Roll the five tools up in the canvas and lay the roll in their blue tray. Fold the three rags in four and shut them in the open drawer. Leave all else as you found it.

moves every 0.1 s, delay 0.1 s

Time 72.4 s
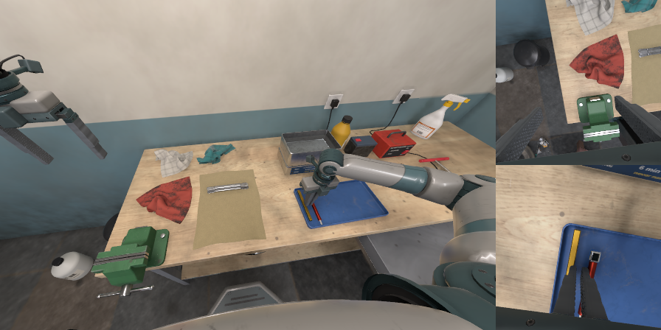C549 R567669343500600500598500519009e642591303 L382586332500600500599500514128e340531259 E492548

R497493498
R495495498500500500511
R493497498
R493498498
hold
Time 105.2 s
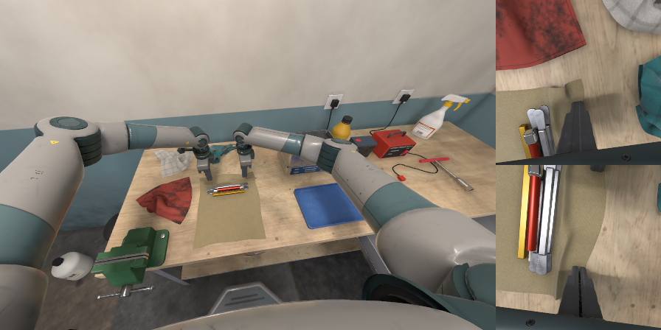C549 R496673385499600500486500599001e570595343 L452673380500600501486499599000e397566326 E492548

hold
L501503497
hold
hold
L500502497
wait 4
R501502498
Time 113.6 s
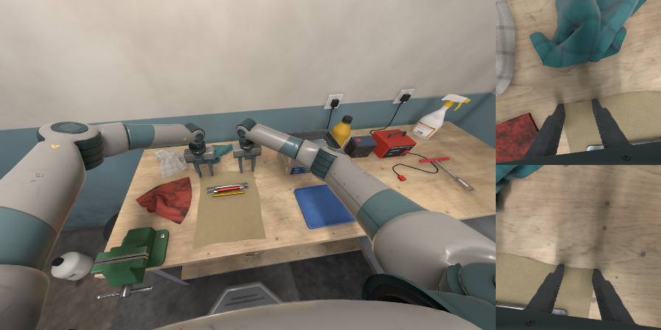C549 R499673392500600499599500514050e567602340 L447673385500600500599500515048e397569325 E492548

R500501499 L500501499500500500503
R500502499 L500502499
L500502499500500500497
R500503499
hold
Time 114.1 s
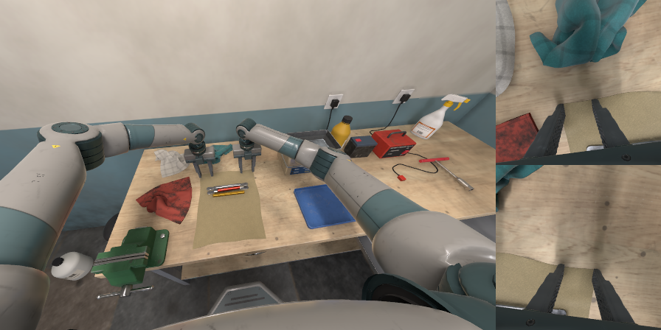C549 R499673393500600500599500514050e566602341 L446673385500600500599500515048e397569325 E492548

L500503499
hold
R500503499500500500493 L501503499500500500496
R499503499
R499503499500500500490 L502503499500500500496
R499503499 L503503499
R499503499500500500497 L503502499500500500495
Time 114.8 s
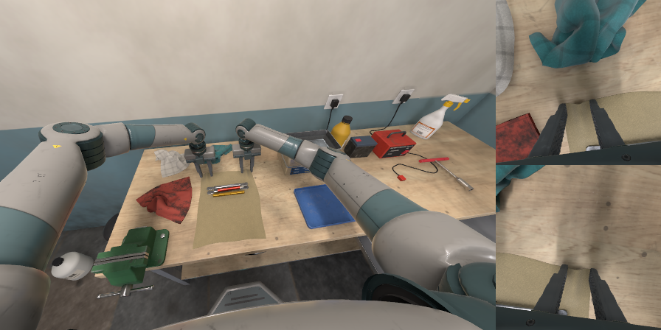C549 R499673393500600500599500514039e566602341 L447673386500600500599500515041e397569326 E492548

R498502499 L503503499
R498502499500500500497 L502503499500500500496
R498503498 L503503499
R498503498500500500495 L502503499500500500496
R498502498 L503502499
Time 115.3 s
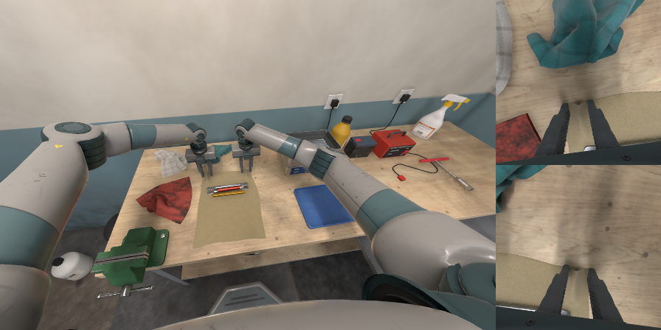C549 R498673393500600500599500514033e565602341 L448673386500600500599500515032e398569326 E492548

R498502498500500500496 L503503499500500500495
R498503498
R498503498500500500495 L503503498500500500496
R497503498 L503502498
R498503499500500500496 L502503498500500500496
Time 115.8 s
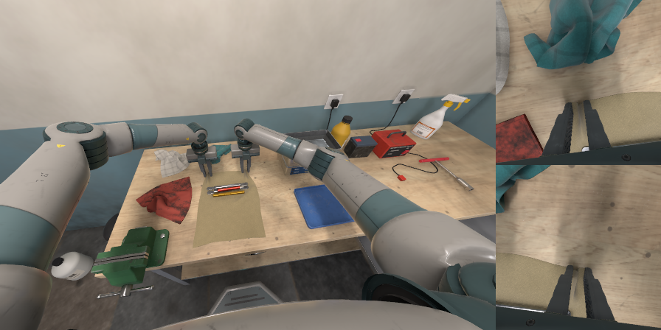C549 R497673393500600500599500515019e565602341 L449673386500600500599500515020e399569326 E492548

R497503499 L503503499
R498503499500500500496 L502503499500500500495
R497502498 L503503499
R498502498500501500497 L502503499500500500497
R498503498 L503503499
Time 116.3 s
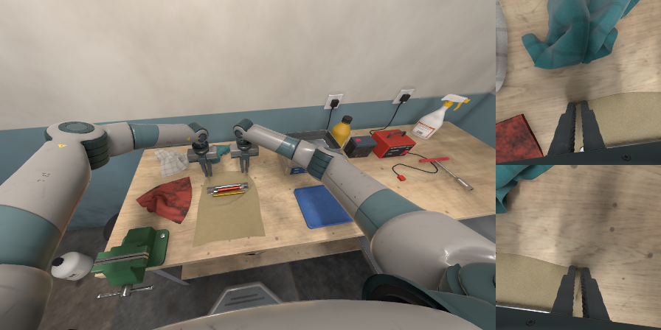C549 R496673393500600500599500515012e564602341 L450673386500600500599500515011e400569327 E492548

R499503499500500499497 L502503499500500500497
R498503499 L503503499
R499503499 L502503499
R499503499500500500500 L502503499
L502503499
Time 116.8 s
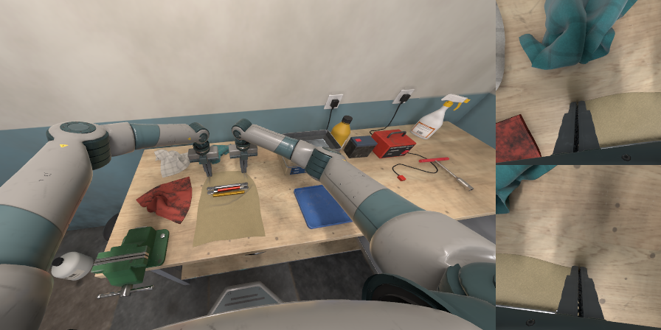C549 R495673392501600500599499515003e563602341 L451673386500600500599500515003e400570327 E492548

L502503499
R499502498
hold
hold
hold
R500501499 L501501498
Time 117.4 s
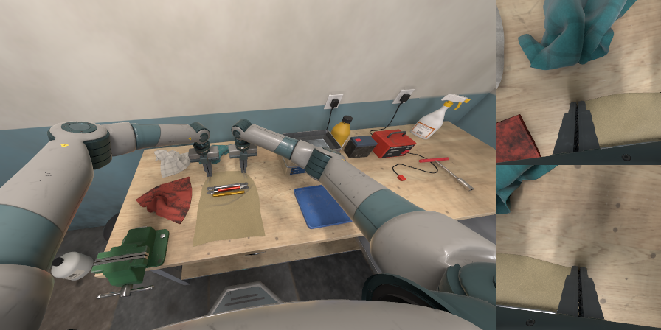C549 R495673392501600500599499514003e562602341 L451673386500600500599500515003e401570327 E492548

R501499498 L501500497
R501497498 L501497496
R502494497501501501500 L500495496
R502491496502501501500 L500491495502501500500
R502488495504500501500 L500488495504501501500
R501486494508500502500 L501485493507500501500
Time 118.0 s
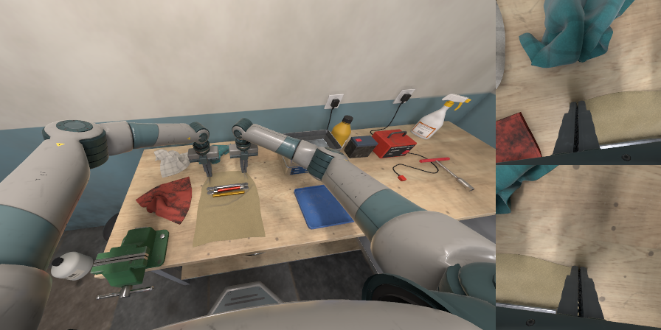C549 R495671391500600501599500514003e565602340 L451671385500600501599500514003e399568326 E492548

R501484493511500502500 L501484492510500502500
R502484492513500502500 L501484492513500502500
R501483491514500502500 L502483491515500502500
R502484490514500502500 L501484490514500502500
R501485489514500502500 L502485489514500502500
